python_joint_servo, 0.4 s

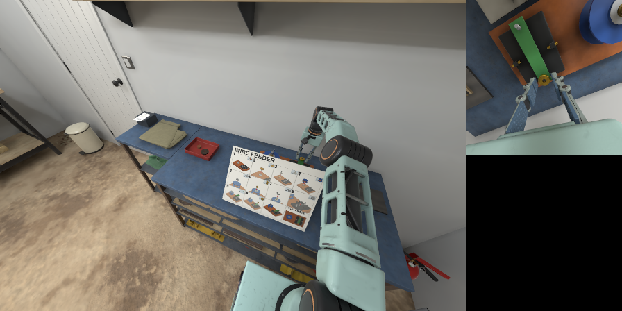R joints 2 76 16 32 -16 73 -162, 732 23 889, 0 0 -100, 21 98 0, 37. Torso joints 404. Base. Camera -5 165 1542, 65 26 -71, 37 -93 0
arm.servo_j([0.042, 1.320, 0.278, 0.556, -0.280, 1.283, -2.821])
arm.gripper.move(0.037)
torso.move(0.404)
base.move(0.000, 0.000, 0.000)

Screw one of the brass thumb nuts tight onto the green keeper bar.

arm.servo_j([0.041, 1.319, 0.276, 0.557, -0.278, 1.282, -2.811])
arm.gripper.move(0.000)
